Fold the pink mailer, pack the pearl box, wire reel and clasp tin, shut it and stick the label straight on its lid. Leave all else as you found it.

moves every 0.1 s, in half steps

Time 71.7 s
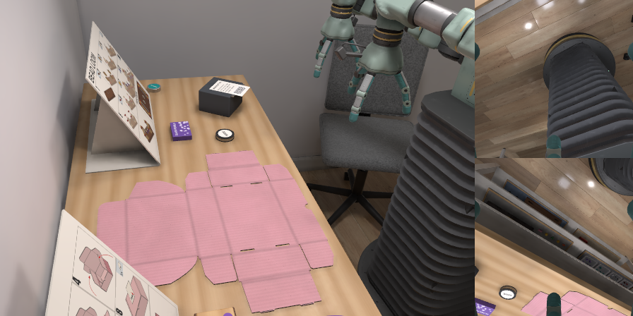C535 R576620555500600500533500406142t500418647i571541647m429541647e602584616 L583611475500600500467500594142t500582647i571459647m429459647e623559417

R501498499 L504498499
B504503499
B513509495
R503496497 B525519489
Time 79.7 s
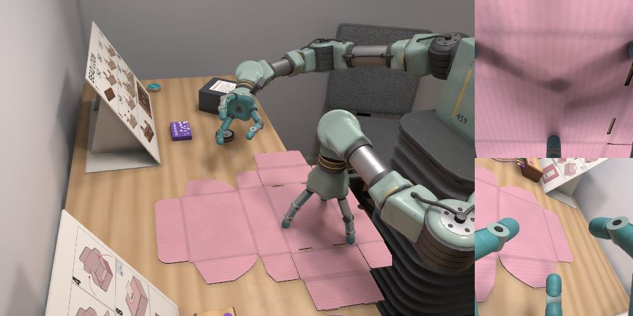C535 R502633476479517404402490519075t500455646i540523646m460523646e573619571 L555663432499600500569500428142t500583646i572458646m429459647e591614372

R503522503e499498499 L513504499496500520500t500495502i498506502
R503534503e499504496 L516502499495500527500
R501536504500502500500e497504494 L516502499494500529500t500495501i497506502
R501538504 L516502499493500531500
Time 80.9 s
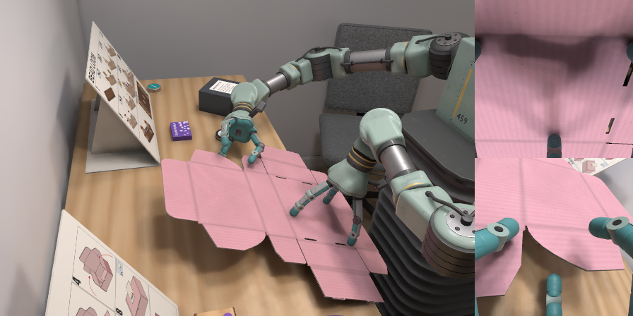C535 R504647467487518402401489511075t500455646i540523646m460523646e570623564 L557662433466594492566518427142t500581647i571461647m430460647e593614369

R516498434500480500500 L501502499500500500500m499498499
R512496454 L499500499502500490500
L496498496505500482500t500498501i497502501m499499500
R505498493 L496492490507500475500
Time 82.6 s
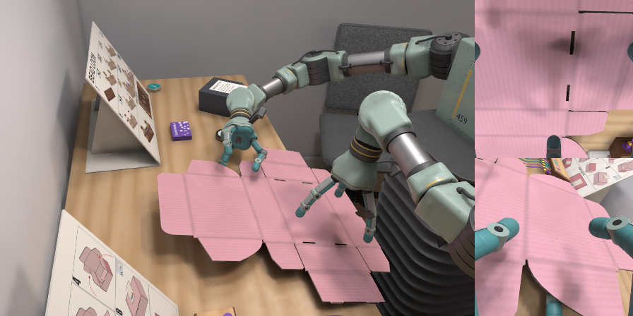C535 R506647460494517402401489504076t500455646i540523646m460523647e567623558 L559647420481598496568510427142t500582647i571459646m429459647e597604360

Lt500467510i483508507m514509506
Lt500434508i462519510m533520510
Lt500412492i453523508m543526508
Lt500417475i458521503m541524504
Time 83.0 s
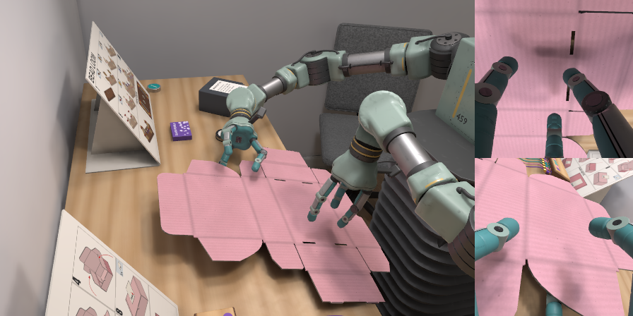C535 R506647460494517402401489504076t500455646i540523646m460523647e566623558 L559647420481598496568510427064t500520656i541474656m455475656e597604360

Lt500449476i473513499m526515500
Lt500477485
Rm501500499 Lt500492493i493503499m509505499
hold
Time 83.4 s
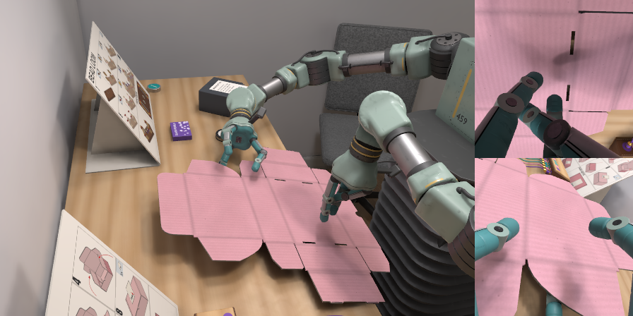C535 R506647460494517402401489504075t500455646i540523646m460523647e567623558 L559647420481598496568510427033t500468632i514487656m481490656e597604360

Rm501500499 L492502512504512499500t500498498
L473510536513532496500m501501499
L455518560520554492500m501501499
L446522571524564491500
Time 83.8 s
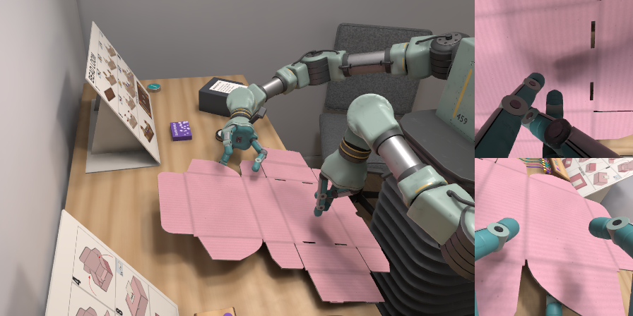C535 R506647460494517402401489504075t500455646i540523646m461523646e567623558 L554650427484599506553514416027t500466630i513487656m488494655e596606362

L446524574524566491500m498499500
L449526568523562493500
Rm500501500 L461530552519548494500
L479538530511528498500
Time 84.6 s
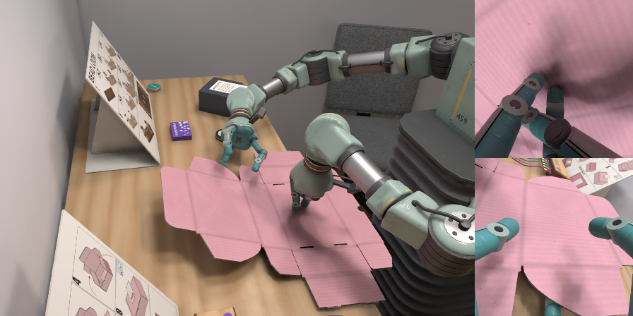C535 R506647460494518402401489504079t500455646i540523646m455523647e567623558 L545661439494597524520525405026t500466630i513487656m490496654e592616371

R520478501501496513500m506500500 L507534499498500504500m494495501
R549452506503492538500 L510524499497500514500i501500500m493495501
R582432512503488560500m509500499 L511524501493500525500m493494501
R605434517504486570500m510498499 L511522501490498531500i503501500m500499499
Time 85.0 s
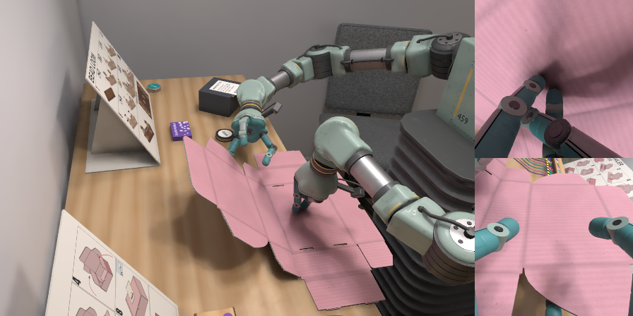C535 R512641461495518402404473500079t500455646i540523646m456525647e569621564 L546661439488596524518526405027t500466630i510486655m488494655e594618370

R618452522504486572500 L510522502489498532500m496498500
R623476525505486571500m510497499 L508522500489498532500i505502501m501501499
R619498524504488567500 L507522499490498534500i505503501m494497501
R609514522503488560500m509497499 L510520499491498532500
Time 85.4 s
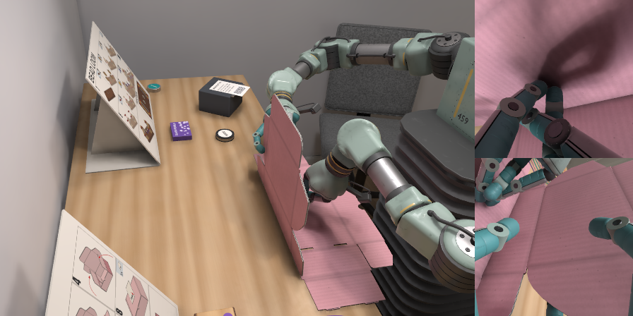C535 R535636466494518402427432492076t500454646i540523646m461524647e579619578 L547662440467593519512524404022t500466630i504486653m491496654e596620367

R595524518502490552500 L510518499491496532500i509503502
R583530516502490544500 L511514498490496531500
R543516509502496523500m504497499 L510512499492498524500i514502504
R487492501499502490500 L506510497495498510500i517503505
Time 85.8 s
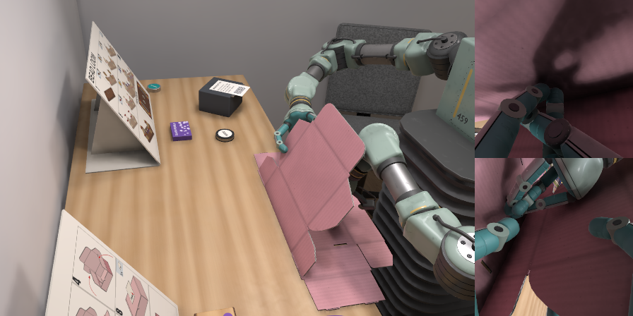C535 R546640469494517402444418489074t500454646i540523646m463524646e588622585 L548662440452586516509523403023t500466630i501487651m489495654e598622365

R434470498496510463500 L502510496499498496500i519503505
R404466504497516449500m501497500 L500510494501498489500i519502505
R397474518495522447500m499497500 L500510494501500486500i520502505
R401484531495526450500 L500510497501500486500i524505505
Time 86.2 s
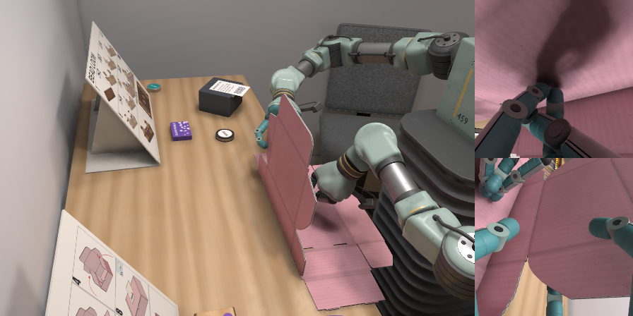C535 R531635470490517402423436497073t500454646i540523646m464521646e582619582 L547662440455588517510523403023t500466630i502486652m489495654e597621365

R410492547493528457500m498499500 L500512497501500486500i526505505
R421500564495530464500m498500500 L500514497501498486500i526503505
R461508579497528481500m497501500 L500516494499498482500i528502505
R522516589500520506500m497502500 L497516494501498472500i530502505
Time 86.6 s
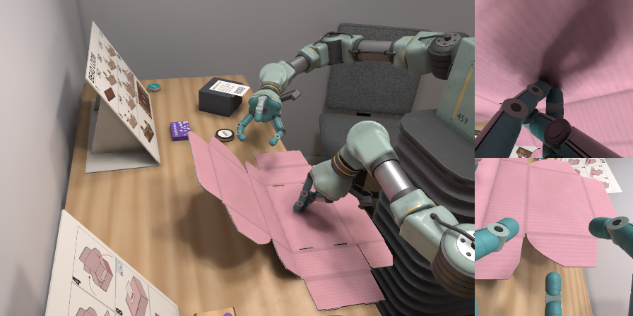C535 R519636481477517404413452512074t500454646i540523646m462521646e583617583 L547661440462591518512524404023t500466630i503487653m490495654e597621366

R575522591506514527500 L495518494503498465500i530503505
R603524592508508539500 L495520494506500459500i531503505
R605524585510506537500 L496524496505500461500i533503504
R594522576507506534500 L499524496503500462500i533504504
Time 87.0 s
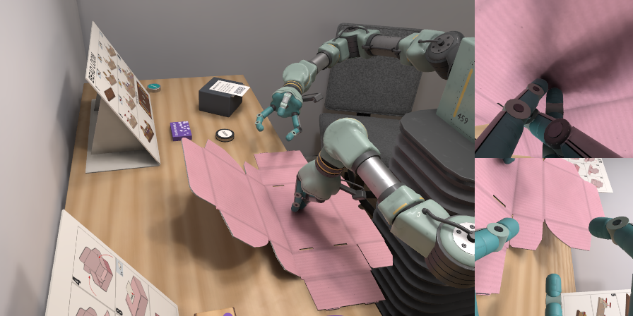C535 R532640496469516406424437515075t500454646i540523646m460522646e602616597 L545661439479595522516526405023t500466630i506487654m490495654e595619368

R583520567506504530500e581454548 L500526497502500466500i532505503
R561514549505504523500e552454531 L503526497501500475500i534505503
R536508527e525468515 L507526499499500484500i535505503
Re508496503 Li536505502
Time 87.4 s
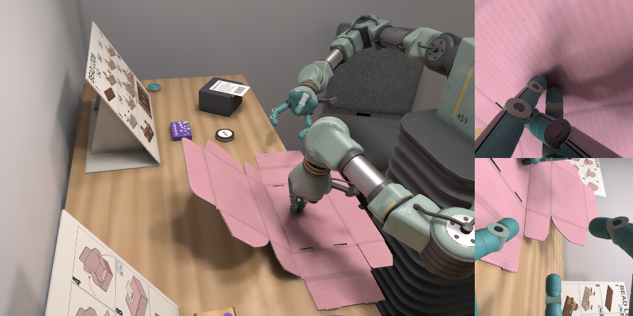C535 R544643505464514408434426514075t500454646i540523646m460522646e613608604 L544661439493596525520526406024t500466630i510488655m491495654e593617371

Li535505502m493496501
Li535504501m492496501
Li535504501m491496501
Li535504501m491496501
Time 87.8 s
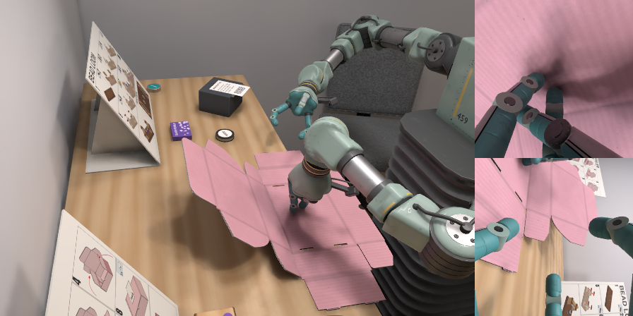C535 R544643505464514408434426514075t500454646i540523646m460522646e613609604 L544661439493596526520526406027t500466630i514488655m489495655e593617371

L513526499i532505502m491495501
Li529505502m491495500
Lm491495500
Li529503501m496497500
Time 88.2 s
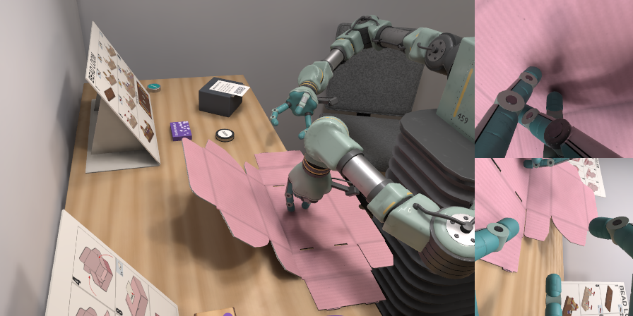C535 R544643505464514408434426514075t500454646i540523646m460522646e613609604 L544661439493596526520526406033t500466630i520488657m485492655e592617371

R501498501 Li525503500
Li523503500m502501501
Li524502500
Li521503500m500501500
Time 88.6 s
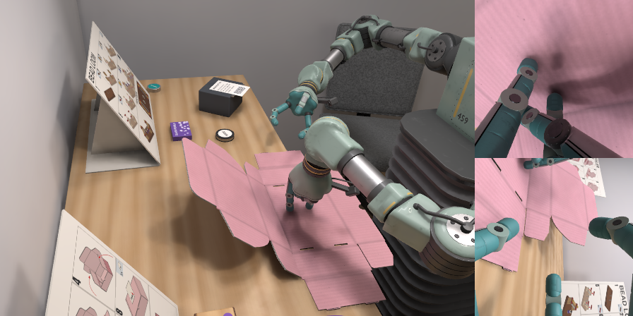C535 R544643506464514408434426514075t500454646i540523646m460522646e613608604 L544661439493596525520526406040t500466630i529489658m482491656e593617371

Rt500498501i501501501m499501501 Li514502499m503502499
Rt500486501i512507501m488507501 Li512502500m503501499
Rt500464497i531518498m469518498 Li509501500m505502499
Rt500449486i544526488m454527487 Li505501500
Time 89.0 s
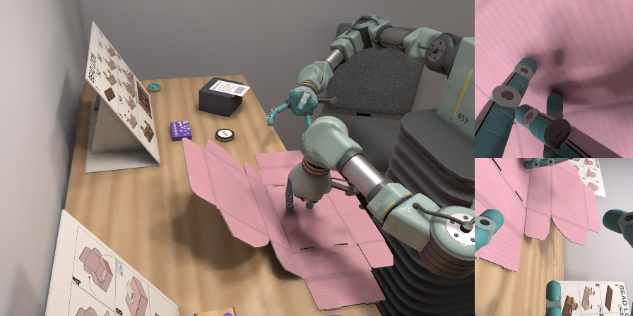C535 R544643506464514408434426514104t500439648i552530648m448529648e613609604 L544661439494596526520526406041t500466630i530489657m482491656e592617371

R503498497t500454481i541524483m457526481 Li503501500m506503499
Rt500471483i528517483m472517483 Li501501500
Li499501500
Ri506503495 Li498501500m505501499
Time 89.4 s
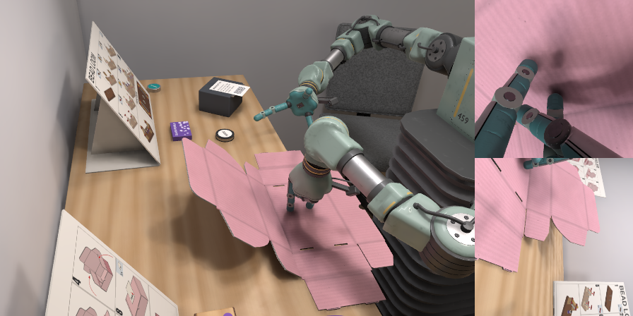C535 R544643506464514408434426514142t500396632i594555630m405555629e613609604 L544661439494596526520526406041t500466630i528489658m481491657e592617371

Rt500492493 Li495501499
R501500499i501500499 Li493501499
R512520484t500499499 Li491501499m506501498
R527550464 Li489500498
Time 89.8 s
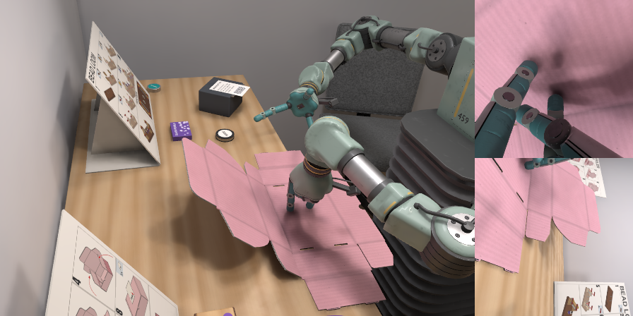C535 R545644504464514408434426514142t500391627i595555629m405555629e613609604 L545661439494597525520526406041t500466630i527488657m480491657e592617371

R541570441 Li487500498m508502498
R543568428501500501500 Li485500498m512503497
R538546414 Li484502497m512503497
R530524402 Li482503497m513503497
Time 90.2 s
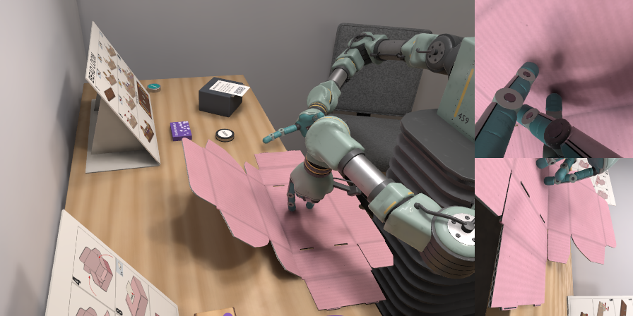C535 R552655492464514408435425514142t500391627i595555629m405555629e612622600 L545661439495597526520526405036t500466630i524488657m485491655e592617371

R526508392 Li481502496m511504496
R522500388 Li480502495m508504497
R513488410496500490500 Li482500496m504503498
R498474439491502476500 Li481500495m496500501
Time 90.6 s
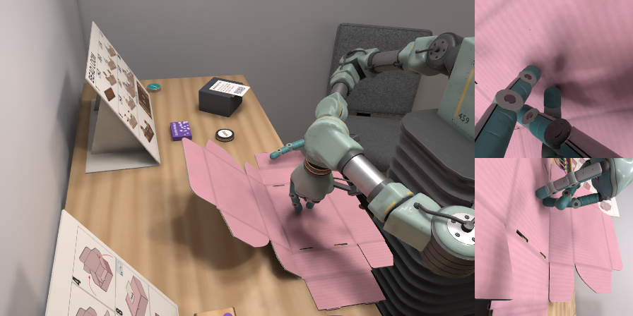C535 R555655475464514408433427515142t500391627i595555629m405555629e606634592 L546661439497596526520526405028t500466630i521488657m493495652e592617371

R478458476485506460500 Li480500495m494499502
R463448498478508447500 Li479500495m494498502
R446450506478510447500 Li479499495m494499502
R433454504481508452500 Li482504494m491499503
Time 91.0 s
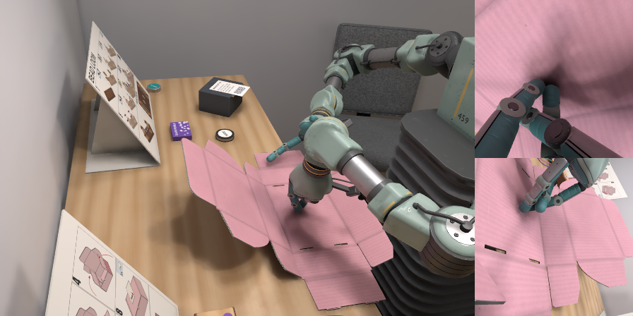C535 R550649474464514408418448524142t500391627i595555629m405555629e600629591 L545662439495597525519526405022t500466630i507484654m497495651e592617372

R425464495487506465500 Li488503496m487498504
R420476489493504477500 Li502502500m485498505
R424486485496502490500 Li506502502m483497505
R431496484500500500500 Li507502502m481497506
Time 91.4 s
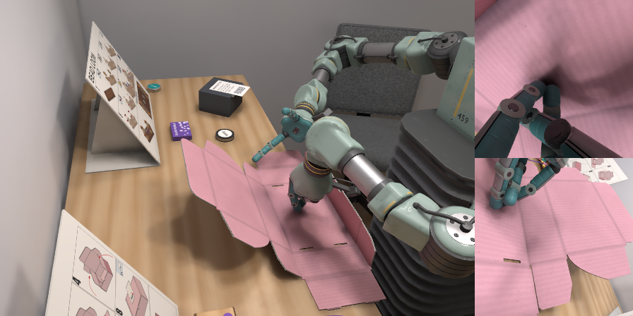C535 R536644472465514407411463528142t500390627i595555629m405555629e590621588 L545662439493597525519525405022t500466630i506484654m496495651e592617371

R462498497 Li505501501m480497506
R499498514500502500500t500501501 Li506503501m480497505
R528498531t500502501 Lm483497503
R542500543 Li503502501m481496503
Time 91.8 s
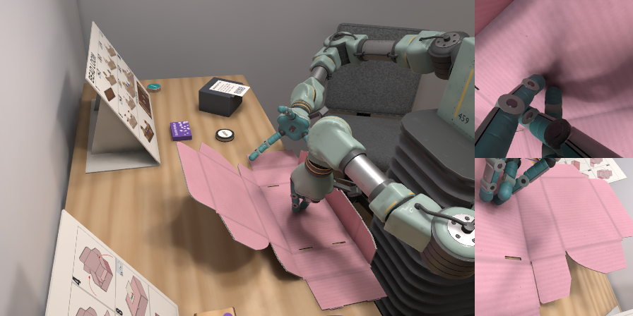C535 R536644475465514407411464528142t500391627i595555629m405555629e589619588 L545661439493597525519526405025t500466630i511487655m491494654e593617371

R544504552501502504500 Li501502500m479496503
R544508554504500507500 Lm478495503
R539510557505500512500 Li503501501m477495503
R534510555505498514500 Li503502501
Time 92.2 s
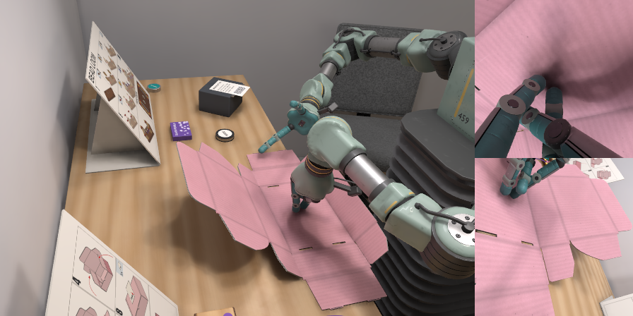C535 R543645484464514408413459528142t500392627i595555629m405555629e598617595 L545661439493597525519526405024t500466630i510487655m491495654e593617371

R524510544505498512500t500499500 Lm476494503
R514506525 Li505501501m475494503
Lm475493503
Li506501501m474493503
Li507501501m473492503
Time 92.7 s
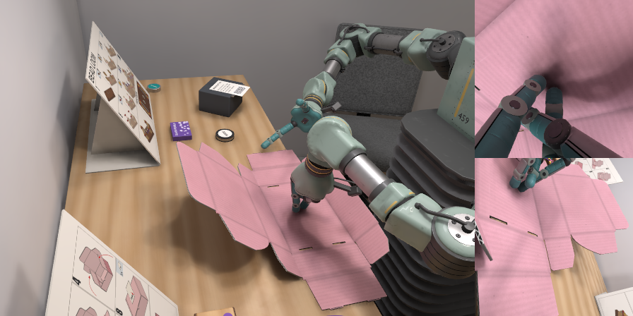C535 R546646489464514408414455526142t500391627i595555629m405555629e603614598 L545661439493597525519526405024t500466630i510488655m490495654e593617371

Lm472492503
Li507501502
R499500499 Lm472492502
R496500498 Li507501501m473492501
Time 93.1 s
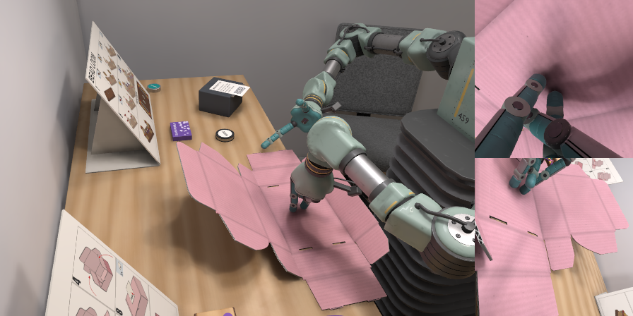C535 R545646489464514408414455526142t500391627i595555629m405555629e603614598 L545661439493597525519526405029t500466630i511488655m484492656e593617371

Lm475493501
Lm478494500
Li508500501m482495499
Li508499501
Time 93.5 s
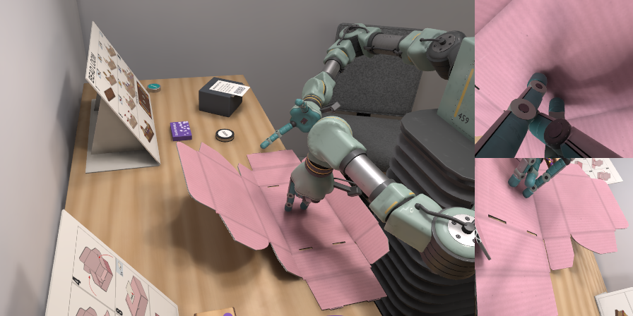C535 R545646489464514408414455526142t500391627i595555629m405555629e603614598 L545661439492597525519526405036t500466630i512490655m474489657e593617371

Lm487496498
R497500497500496503500 Li508497501m491497498
R491502490501486504500 Lm495498499
R481506482504474507500e453486478 Li509497501m501500500
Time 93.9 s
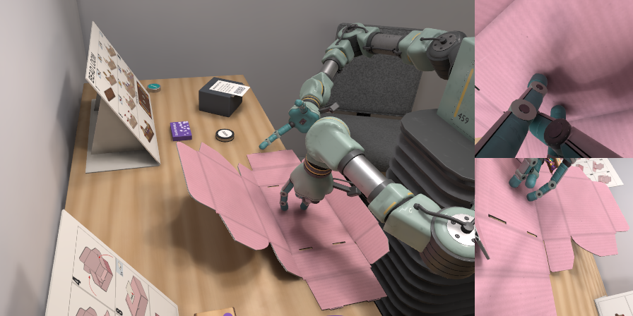C535 R544647488468514406414454523142t500391627i595555629m405555629e602614598 L545662439494597525520526405041t500466630i511489655m466486655e593617371

R474510478508468509500e441488468 Li509497501m512503501
R469510475508468503500 Li510497501m515505501
R459504470506474495500 Li509497500m516505500
R451494461502484485500 Li508496500m515504499
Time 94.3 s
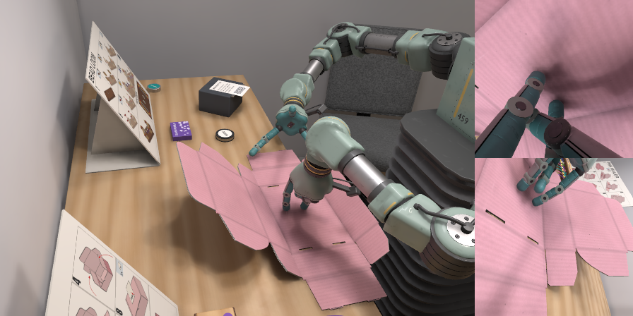C535 R539648484485517403412453505142t500391627i595555629m405555629e591612592 L545661439493597525520526405037t500466630i514489656m475488657e593617371

R445488455500494479500 Li509495500m513503499
R447488451498500477500 Li507496499m511503499
R449492447498500483500
R460494442499498490500t500501500 Li503497500m512506497
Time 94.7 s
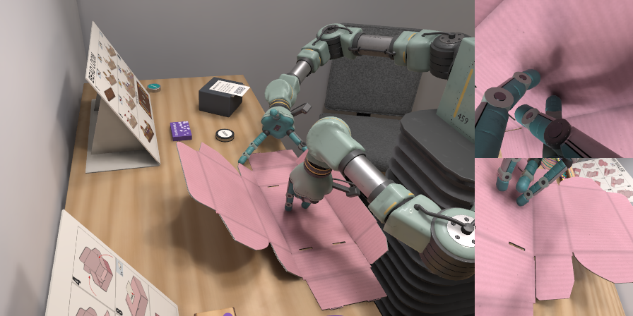C535 R530647476489518402407464504142t500390627i595555629m405555629e581611583 L544661439491597525519526405038t500466630i519486654m479488657e593617371

R477496434499496496500 Li501498501m514507496
R501496436500496500500t500503502i498499502m502498502 Li499499501m515508496
R523494439501496507500t500505504i494497506m506496506 Lm515508496
R543490452502494517500t500508506i489494509m510494509 Li498499501m516509495
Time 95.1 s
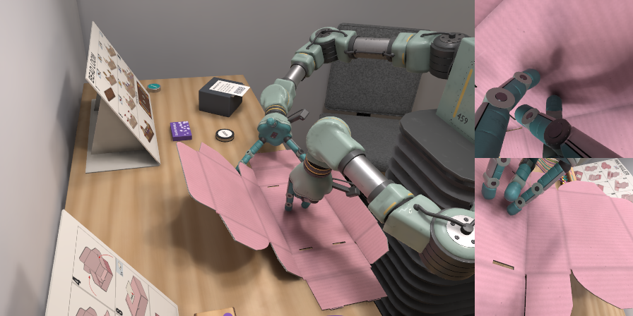C535 R529647466491518402407463501142t500393629i592553632m405555629e575612576 L544661439492596525519526405037t500466630i519486655m480489657e593617371

R563484462502490526500t500504503i495497504m506496506 Li497498501m517509495
R562484465500486530500t500501500i499499500m504498503 Li496498501
R551490461499480525500t500497497i505503496m498501498 Lm515508495
R535498455499474520500t500495496i507504494m495503495 Li497498500
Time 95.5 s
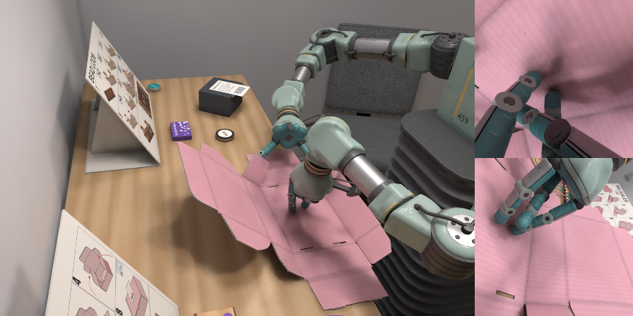C535 R538644461496518402414450495142t500396631i589551634m409553632e575612576 L545661439493596525519526405032t500466630i516486656m486490656e593617371

R524502449499472514500t500495496i506504494m496502496 Li499498500m511509496
R518506451499472514500t500495497i504502496m499501499 Li499498500
R516506455499476511500m499501499 Li498498500m509508496
R516504467499480501500 Lm508508496
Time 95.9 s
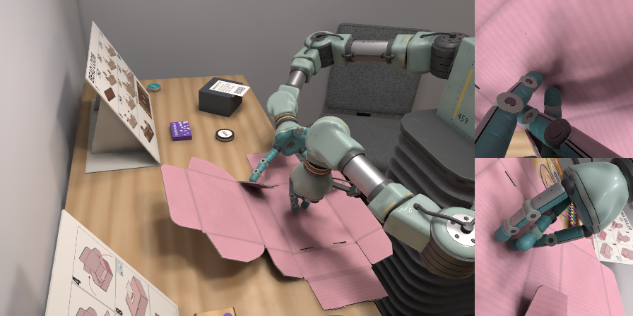C535 R543645452510518402420443481142t500391627i594554630m404555628e570613569 L545661439494597525519526405027t500466630i515486656m492494654e593617371

R515498478502486485500t500498499 Li497498500m506507497
R515494484504488466500 Li497499500m505507497
R513492485509488451500 Li497499499m503506497
R508494485509488451500t500499499 Lm501505498
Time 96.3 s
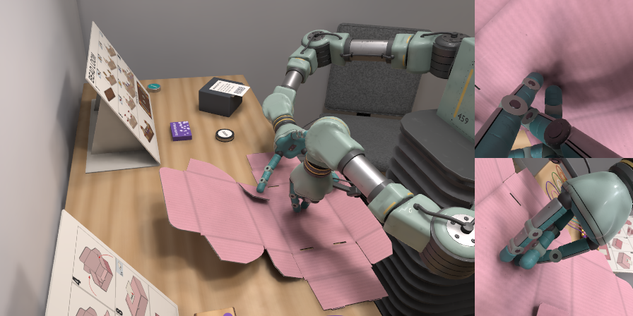C535 R545644449521518404413460473142t500390627i594554630m404556628e566610564 L545661439494597525519526405024t500466630i514486656m494497652e592617371

R502500487507490464500 Li497500499m499504499
R498496504501496489500
R500490530497502514500t500500499 Lm498502500
R495486551492504527500t500509507i495497504m507493506 Lm497501501
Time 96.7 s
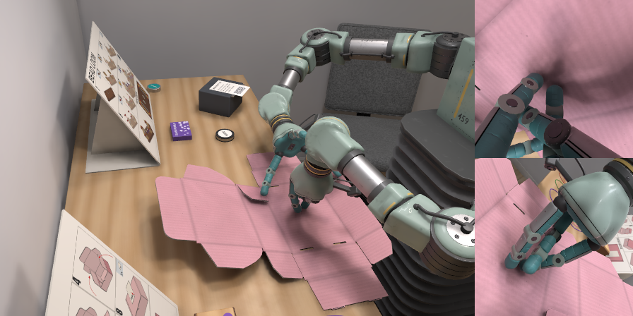C535 R545643451524518405411465471142t500391627i594554630m405555629e565609562 L545661439495597526519526405023t500466630i513486655m494498652e592617371

R486490562493504525500t500512509m511493508 Li497501499m495500501
R479500560496500517500i495497503 Lm494499502
R475506555497500511500t500505504i496498502m504498502 Li497502499m493499502
R476508554498498510500i496498502m501499501 Lm491497503
